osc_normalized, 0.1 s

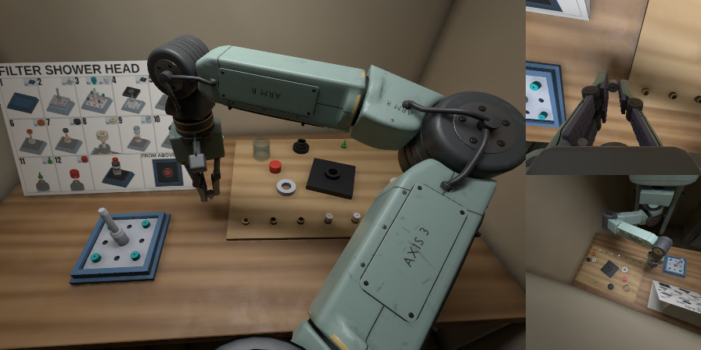R 605 89 86, -1 -1 -100, 13 -99 1, 13. Base. Head -3 43. Camera 238 -4 464, 72 -4 -69, -5 -100 0

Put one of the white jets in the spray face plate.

[-0.031, 0.167, 0.005, -0.003, -0.003, 0.037, 0.83, 0.000, 0.000, 0.000, 0.000, 0.000]
